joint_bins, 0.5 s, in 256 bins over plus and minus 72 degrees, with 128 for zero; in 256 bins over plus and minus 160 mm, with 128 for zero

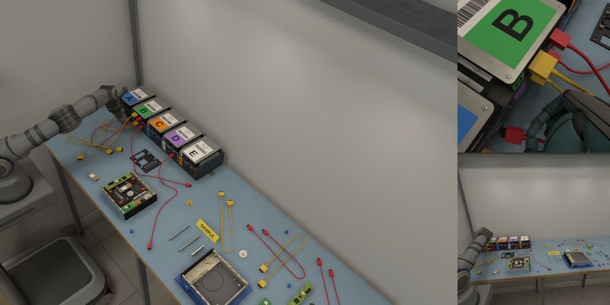R joints 21 64 56 75 119 -56 -36, 614 135 33, 31 62 -72, -3 -75 -66, 0, tips 11 30 91, 17 39 91, 6 37 54. Torso joints 564. Base. Camera -26 -1078 1203, 54 45 -72, 71 -70 10

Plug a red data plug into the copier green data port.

129 129 129 127 129 128 127 0 128 128 128 128 128 128 128 128 128 128 128 128 128
